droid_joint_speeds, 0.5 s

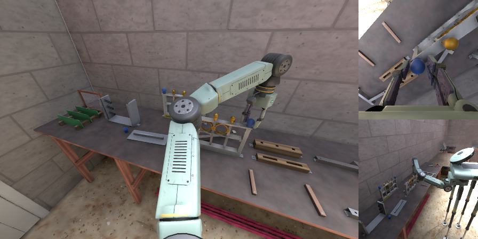R joints -7 109 75 71 76 110 165, 720 -293 236, 0 0 -100, 80 60 0, 42. Torso joints 572. Base. Head 4 35. Camera 244 6 559, 82 6 -57, 7 -100 0

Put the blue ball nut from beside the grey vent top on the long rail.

[0.02, 0.06, -0.02, -0.06, -0.02, 0.04, 0.01, 0.51, 0.000, 0.000, 0.000, 0.000, 0.00, 0.00]
